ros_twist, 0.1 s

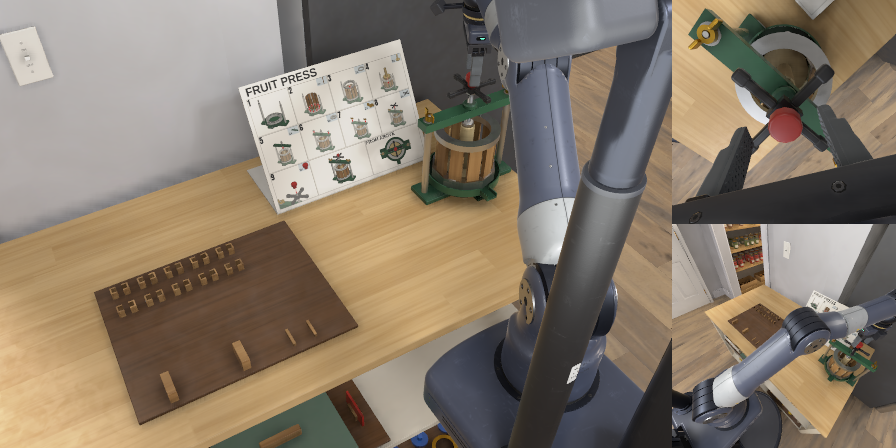R 634 -268 302, 0 -1 -100, 85 -52 1, 60. Base. Camera -341 561 1041, 65 -32 -68, -48 -88 -4

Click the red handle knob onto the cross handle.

twist: {linear: {x: -0.036, y: 0.001, z: 0.139}, angular: {x: 0.00, y: 0.00, z: 0.00}}
gripper: {position: 0.060}
cmd_vel: {linear: {x: 0.000, y: 0.000}, angular: {z: 0.00}}
